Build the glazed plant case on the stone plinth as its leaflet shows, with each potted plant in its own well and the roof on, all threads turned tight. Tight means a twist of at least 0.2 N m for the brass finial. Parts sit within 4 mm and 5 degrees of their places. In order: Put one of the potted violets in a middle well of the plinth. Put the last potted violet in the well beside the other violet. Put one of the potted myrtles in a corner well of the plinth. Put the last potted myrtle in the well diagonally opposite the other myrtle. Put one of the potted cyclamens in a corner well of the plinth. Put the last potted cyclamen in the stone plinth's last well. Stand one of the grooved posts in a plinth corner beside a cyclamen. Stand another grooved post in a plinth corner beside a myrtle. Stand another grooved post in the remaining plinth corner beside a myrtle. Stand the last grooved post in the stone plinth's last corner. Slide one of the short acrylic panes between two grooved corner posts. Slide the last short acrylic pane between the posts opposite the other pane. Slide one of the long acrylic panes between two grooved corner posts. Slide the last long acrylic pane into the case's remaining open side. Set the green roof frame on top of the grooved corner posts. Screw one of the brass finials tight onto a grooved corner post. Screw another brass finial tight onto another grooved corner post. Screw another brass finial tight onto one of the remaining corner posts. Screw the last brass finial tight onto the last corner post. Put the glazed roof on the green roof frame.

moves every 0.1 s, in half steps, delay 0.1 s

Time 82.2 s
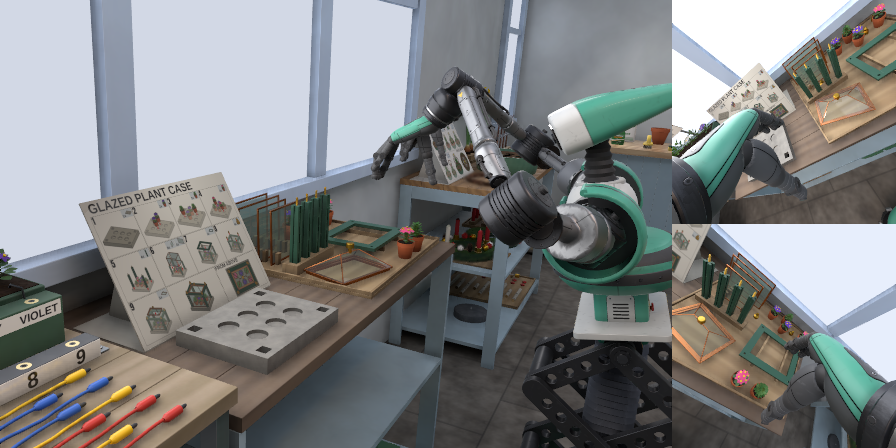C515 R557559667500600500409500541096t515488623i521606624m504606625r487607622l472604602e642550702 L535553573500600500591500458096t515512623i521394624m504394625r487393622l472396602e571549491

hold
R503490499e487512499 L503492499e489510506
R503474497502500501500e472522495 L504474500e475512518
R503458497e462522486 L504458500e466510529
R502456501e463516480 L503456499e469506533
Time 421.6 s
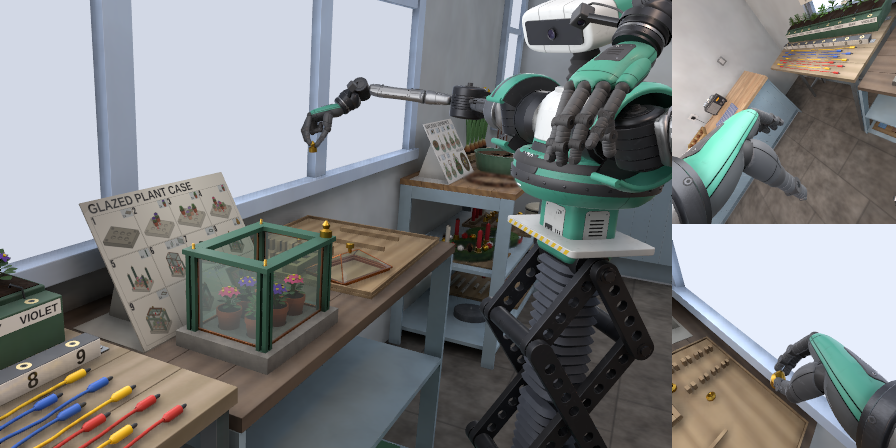C515 R479558718482593468402486514008t514534624i523556625m507557625r490543556l478541551e590521700 L574518443500600500581500559096t515512623i521394624m504394625r487393622l472396602e672502464

R500496500
hold
hold
B503504500
Rt503509497m499496498 B509512500
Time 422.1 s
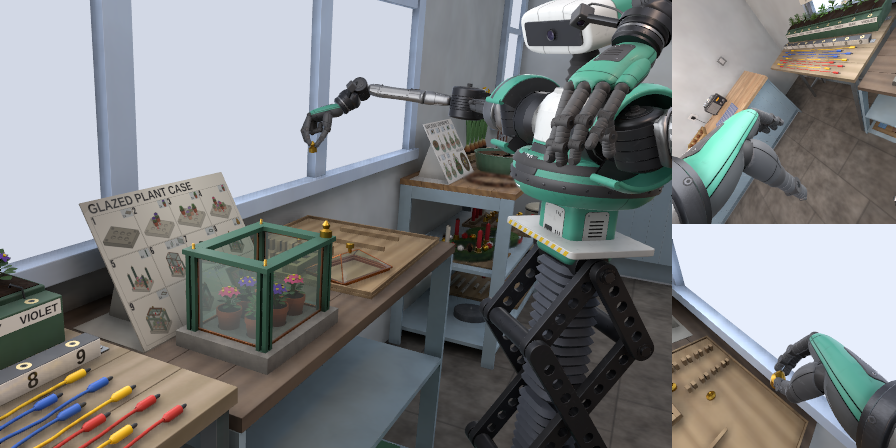C515 R479558718482593469402486514008t514534624i523556625m507557625r490543556l478541551e590522700 L574518443500600500581500559096t515512623i521394624m504394625r487393622l472396602e672503464

B516521500
B522530500
Rt502511497m500496498 B528537500
Rt502512496i499492497m500495498 B534544499
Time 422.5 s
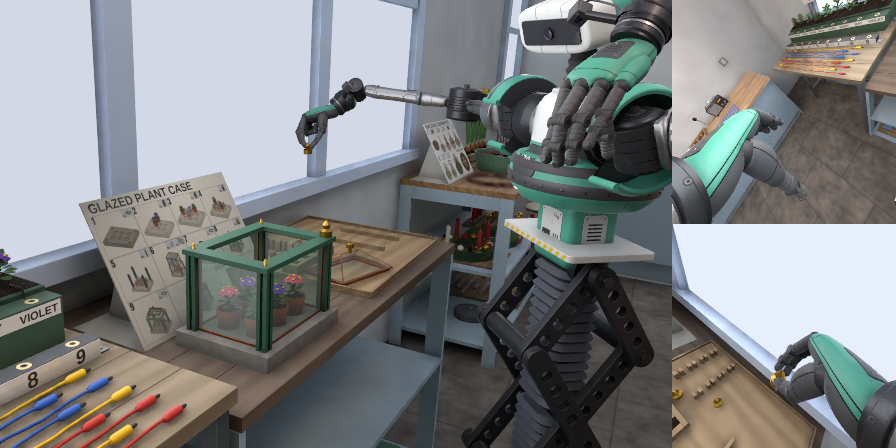C515 R474558708482593468402486514008t515534624i523556625m506557624r490543556l478541551e586522692 L570518434500600499581500559096t515512623i521394624m504394625r487393622l472396602e668503456

Rt502513496 B538549499
Ri498492497 B540554499
Rt502512496 B542557500
B544559499
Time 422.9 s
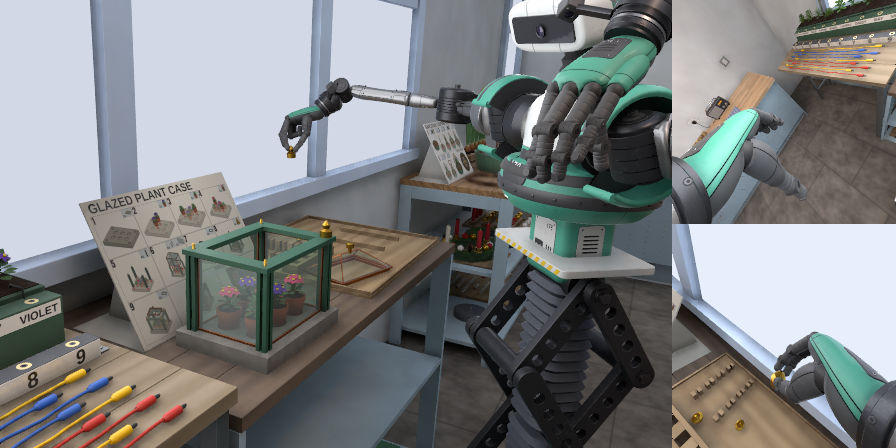C515 R463558685482593468402486515007t515534624i524556625m506556624r490543556l478541551e576522671 L558518411500600500581500559096t515512623i521394624m504394625r487393622l472396602e658503434

B544559499
Rt501511497i499493498m500496498 B543557499
B541554500
B537549500
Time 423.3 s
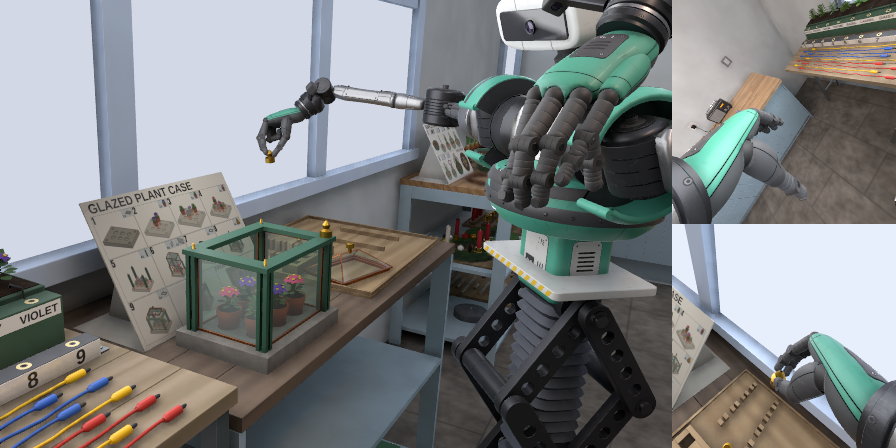C515 R451558658482593469402486515007t515534624i524556625m506556624r490543556l478541551e563522644 L545519384500600500581500558096t515512623i521394624m504394625r487393622l472396602e645503408

Rt501510497 B532543500
Rt501509497m500497498 B527536500
Rt501508498i498494498m500497499 B522529500
Rt501507498i498495498 B515520500
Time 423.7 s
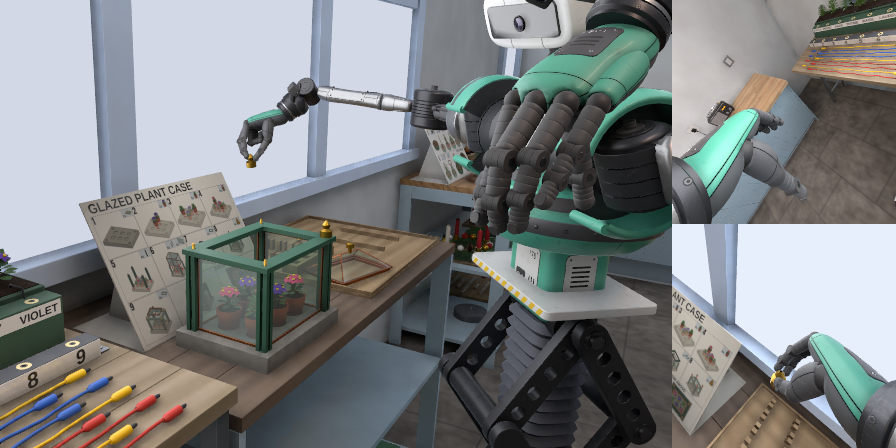C515 R441558640482593469402486515007t515534624i524556625m506557624r490543556l478541551e553522624 L536519365500600500581500558096t515512623i521394624m504394625r487393622l472396602e635503388

Rt501508498m500497499 B508511499
Rt501508498i499495498m500498499
Rt501507498
hold
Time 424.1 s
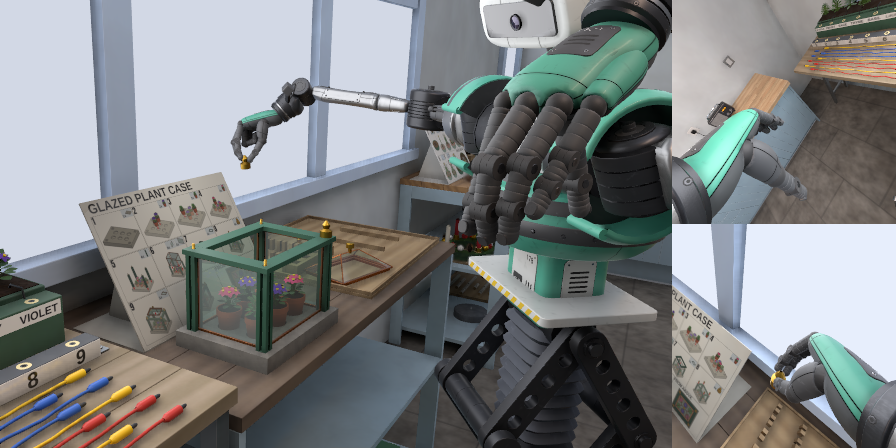C515 R440558636482593469402486515008t515534624i523556625m506557625r490543556l478541551e551522618 L533518361500600500581500558096t515512623i521394624m504394625r487393622l472396602e632503381

hold
hold
hold
hold
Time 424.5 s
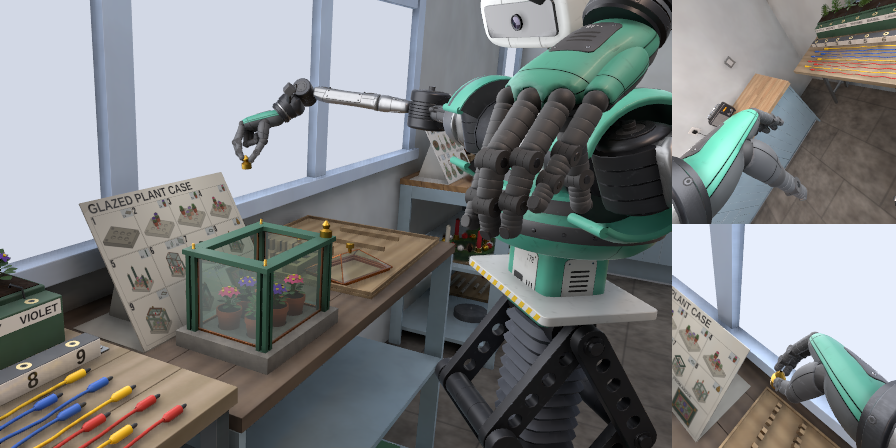C515 R440558636482593469402486515008t515534624i523556625m506557625r490543556l478541551e551522618 L534518361500600500581500558096t515512623i521394624m504394625r487393622l472396602e632503382

hold
hold
R502494494500494500500
R504490486500488500500
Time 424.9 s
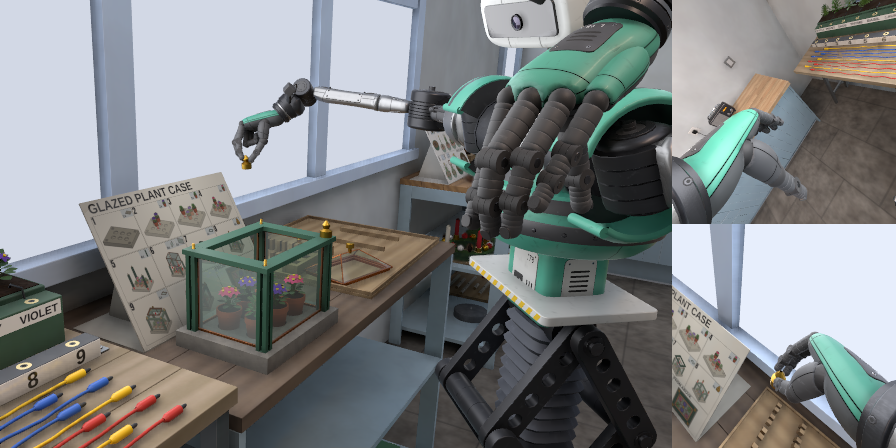C515 R440558636482593469402486515008t514534624i523556625m506557625r490543556l478541551e551522618 L534518362500600500581500558096t515512623i521394624m504394625r487393622l472396602e632503382

R504492476500478500500
R507498468500470500500
R509502463500462500500
R510504461500460500500
